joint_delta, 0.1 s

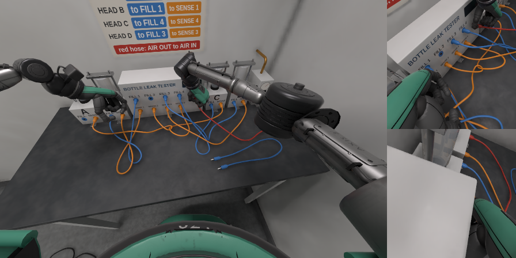R joints 81 -1 -82 46 54 -93 143, 619 -8 924, 23 32 -92, 0 -94 -33, 0, tips 17 36 105, 18 58 107, 7 45 63, -10 42 57, -22 41 51. L joints 99 81 -99 111 101 -56 14, 442 269 1004, -27 -24 -93, -92 34 18, 14, tips 17 -27 106, 17 -67 107, 7 -44 74, -10 -40 66, -21 -39 60. Torso joints 301. Base. Head 0 47. Camera 108 0 1351, 63 0 -78, 0 -100 0

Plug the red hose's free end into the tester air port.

R505474502448499514479499t504521486i505479486m500500500r500500500l500500500 L499497499495502500498501t500500500i500500500m500500500r500500500l499500500 B500500500
